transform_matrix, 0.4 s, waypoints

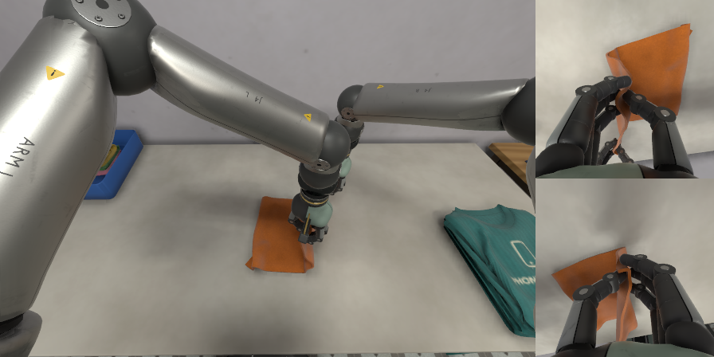R 599 -197 107, 1 3 -100, -35 -93 -3, 2, tips 0 -6 142, 23 3 144, 0 14 147, -23 3 144. L 414 -104 145, -2 -2 -100, 41 91 -3, 0, tips 0 5 143, 23 0 144, 0 -12 148, -23 -1 144. Base. Head 0 48. Camera 135 -2 666, 67 0 -75, 0 -100 0
right matrix: 0.935 -0.354 0.006 0.599 -0.354 -0.935 0.027 -0.197 -0.004 -0.027 -1.000 0.107; gripper: 0.002; thumb: 0.000 -0.006 0.142; index: 0.023 0.003 0.144; middle: 0.000 0.014 0.147; ring: -0.023 0.003 0.144
left matrix: -0.914 0.405 -0.019 0.414 0.406 0.914 -0.023 -0.104 0.008 -0.029 -1.000 0.145; gripper: 0.000; thumb: 0.000 0.005 0.143; index: 0.023 0.000 0.144; middle: 0.000 -0.012 0.148; ring: -0.023 -0.001 0.144
base: 0.000 0.000 0.000
head: -0.002 0.837

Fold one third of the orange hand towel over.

right matrix: 0.877 -0.481 -0.005 0.602 -0.481 -0.877 0.005 -0.175 -0.006 -0.002 -1.000 0.167; gripper: 0.000; thumb: 0.000 0.003 0.138; index: 0.023 0.002 0.144; middle: 0.000 0.002 0.144; ring: -0.023 0.001 0.144
left matrix: -0.875 0.484 -0.012 0.418 0.484 0.875 0.005 -0.073 0.012 -0.001 -1.000 0.189; thumb: 0.000 -0.004 0.138; index: 0.023 -0.001 0.143; middle: 0.000 0.000 0.143; ring: -0.023 0.000 0.143
